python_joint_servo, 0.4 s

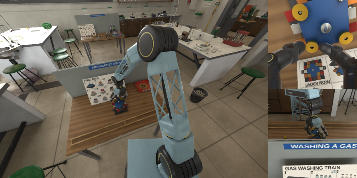R joints -16 35 18 110 -17 37 -44, 596 312 893, 0 0 -100, 1 100 0, 27, tips 0 -26 175, 30 108 170, 0 24 177, -30 109 169. Torso joints 491. Camera 20 201 1643, 69 -2 -73, -3 -100 0
arm.servo_j([-0.285, 0.619, 0.309, 1.924, -0.302, 0.642, -0.776])
arm.gripper.move(0.027)
arm.move_thumb(0.000, -0.026, 0.175)
arm.move_index(0.030, 0.108, 0.170)
arm.move_middle(0.000, 0.024, 0.177)
arm.move_ring(-0.030, 0.109, 0.169)
torso.move(0.491)

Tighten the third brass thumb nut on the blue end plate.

arm.servo_j([-0.196, 0.641, 0.426, 1.925, -0.418, 0.661, -1.204])
arm.gripper.move(0.021)
arm.move_thumb(0.000, -0.021, 0.174)
arm.move_index(0.030, 0.123, 0.158)
arm.move_middle(0.000, 0.017, 0.176)
arm.move_ring(-0.030, 0.123, 0.158)
torso.move(0.492)
